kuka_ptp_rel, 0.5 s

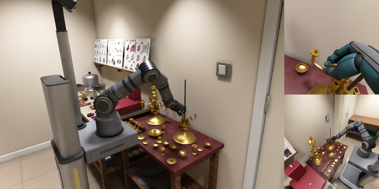R joints 41 51 40 109 -1 -18 -8, 591 22 161, 25 36 -90, 96 -18 20, 0, tips 13 34 104, 19 45 104, 5 46 105. Torso joints 582. Base. Camera -271 -860 704, 51 80 -31, 83 -55 -6

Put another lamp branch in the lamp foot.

PTP_REL {A1 -0.16, A2 1.40, A3 -0.31, A4 -0.43, A5 -0.64, A6 -0.72, A7 -0.20}
